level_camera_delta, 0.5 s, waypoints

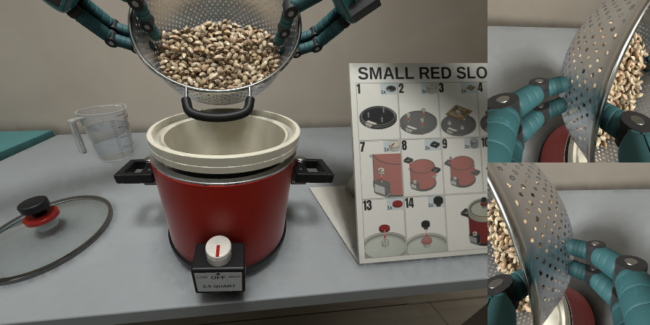R 73 -25 394, -68 53 51, 73 41 55, 0, tips 0 -12 144, 12 5 145, -12 4 145. L -157 -33 374, 60 52 60, 80 -44 -42, 0, tips 0 10 145, 12 -8 146, -12 -8 145. Base. Head -4 29. Camera 272, 0 48 87, 100 0 0

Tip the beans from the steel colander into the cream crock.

R502498498500499501500t500526485i500480489m500481489 L499496499501501498499t500475485i500522488m500521488 B500500500
